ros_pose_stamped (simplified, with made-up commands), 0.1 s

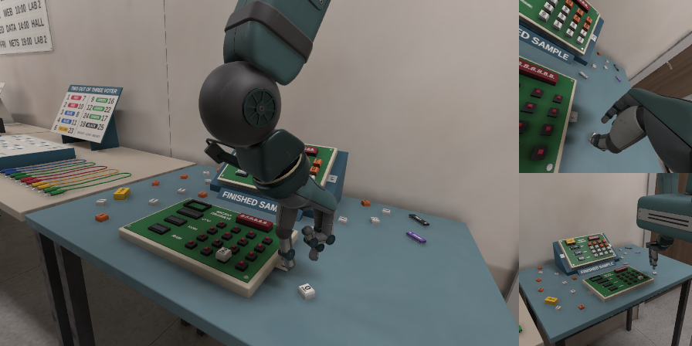R 370 -143 57, 0 -1 -100, 89 -45 1, 15, tips 15 26 125, 15 69 126, 7 44 74. Base. Camera 63 -249 272, 82 50 -29, 53 -85 5
pose: {position: {x: 0.3698, y: -0.1433, z: 0.0568}, orientation: {x: 0.853, y: 0.523, z: 0.000, w: 0.003}}
gripper: {position: 0.0150}
thumb: {thumb_x: 0.0152, thumb_y: 0.0260, thumb_z: 0.1246}
index: {index_x: 0.0148, index_y: 0.0685, index_z: 0.1260}
middle: {middle_x: 0.0067, middle_y: 0.0436, middle_z: 0.0738}
base: {forward: 0.0000, left: 0.0000, turn_left: 0.000}

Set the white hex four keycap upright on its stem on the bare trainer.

pose: {position: {x: 0.3764, y: -0.0957, z: 0.0612}, orientation: {x: 0.829, y: 0.560, z: 0.015, w: -0.004}}
gripper: {position: 0.0149}
thumb: {thumb_x: 0.0150, thumb_y: 0.0257, thumb_z: 0.1246}
index: {index_x: 0.0147, index_y: 0.0682, index_z: 0.1260}
middle: {middle_x: 0.0067, middle_y: 0.0436, middle_z: 0.0739}
